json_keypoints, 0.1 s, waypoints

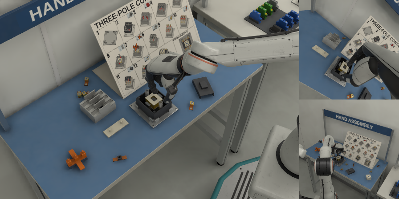R 562 99 116, 0 0 -100, 95 -31 0, 18, tips 21 39 177, 21 94 178, 9 62 106, -14 57 93, -30 56 85. Base. Camera 230 835 1115, 28 -55 -79, -89 -45 0
{"arm": {"points": [562.0, 99.0, 236.2, 544.6, 105.0, 116.1, 580.4, 93.2, 116.2], "thumb": [21.0, 38.6, 176.9], "index": [21.4, 93.6, 178.2], "middle": [9.3, 61.6, 105.6], "ring": [-13.7, 56.9, 93.4], "little": [-29.9, 55.6, 84.7]}, "base": [0.0, 0.0, 0.000]}

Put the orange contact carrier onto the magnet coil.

{"arm": {"points": [594.0, 156.9, 235.9, 559.5, 159.3, 116.0, 628.1, 155.8, 115.8], "thumb": [21.1, 15.4, 177.0], "index": [21.4, 117.2, 178.3], "middle": [9.2, 61.4, 105.5], "ring": [-13.7, 56.8, 93.3], "little": [-30.4, 55.5, 84.1]}, "base": [-0.2, 0.4, 0.000]}
